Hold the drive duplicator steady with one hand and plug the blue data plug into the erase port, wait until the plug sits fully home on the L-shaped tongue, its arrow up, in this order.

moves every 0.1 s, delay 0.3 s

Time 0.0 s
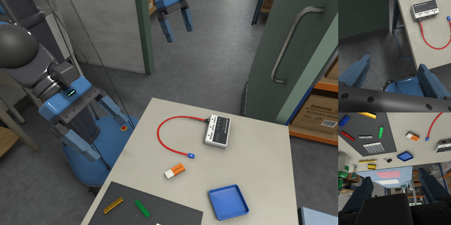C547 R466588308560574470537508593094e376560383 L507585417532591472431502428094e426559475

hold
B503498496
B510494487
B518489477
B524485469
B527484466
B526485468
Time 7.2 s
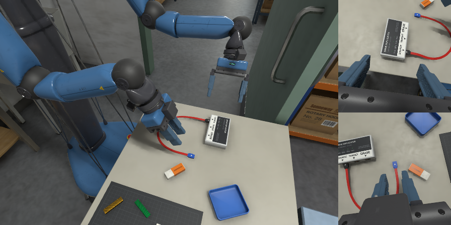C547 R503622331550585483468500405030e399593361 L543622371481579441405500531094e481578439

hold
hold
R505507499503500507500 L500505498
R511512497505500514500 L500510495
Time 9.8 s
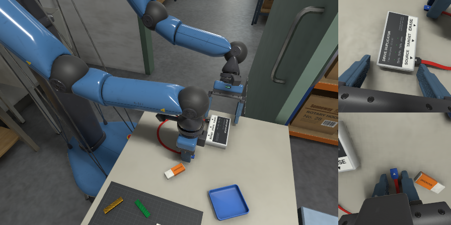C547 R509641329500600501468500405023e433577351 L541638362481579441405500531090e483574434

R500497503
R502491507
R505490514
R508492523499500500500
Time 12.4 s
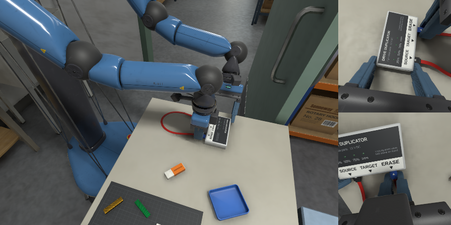C547 R520638346499600500469500405013e442571357 L541638362481579442405500531069e483574433

R506499497 L494501502
R507500497 L493501502501506502500
R508500497 L492501502501506503500
R509499497 L492501502501507503500
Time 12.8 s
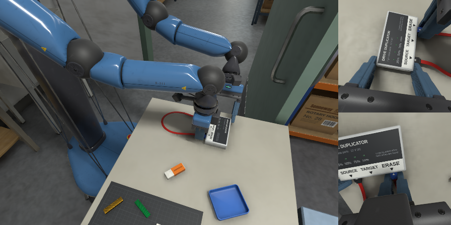C547 R521638346499600500468500405013e443570357 L541637362481579442405500531069e484574433

R509499497499500498500 L491502502
hold
hold
hold
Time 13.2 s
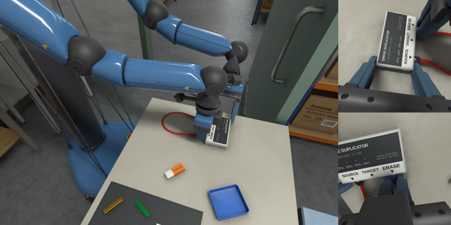C547 R522638345498600500468500405013e445567357 L541637363480579442405499532070e484573433

R504499499 L494501501500505502500
R502499499 L496501500500503501500
R499499501 L499500500500500500500
R496499501 L500499499500499499500
R497499501 L502499498500498498500
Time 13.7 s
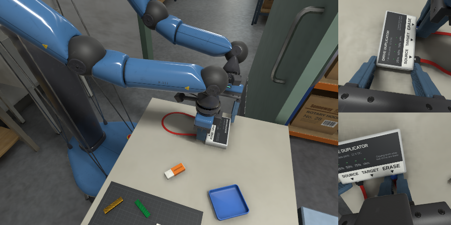C547 R522638346498600500469499405013e444568357 L541638363480579442405499531069e484573434

hold
hold
hold
R499499500500500500500 L499499500500500500500
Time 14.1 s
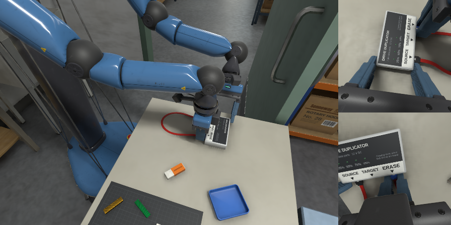C547 R522638345500600499468499405013e443570357 L541638362480579442405500533069e484574433

hold
hold
hold
hold
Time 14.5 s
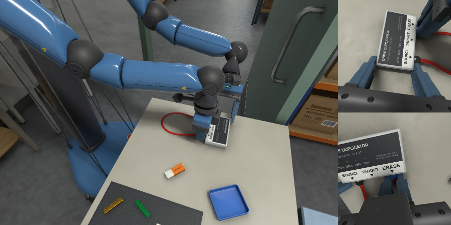C547 R521638345500600499468499405013e443570357 L541637362480579442405500533069e484574433

R500499501500500500521 L500499501500500500524
hold
hold
hold
R500500500
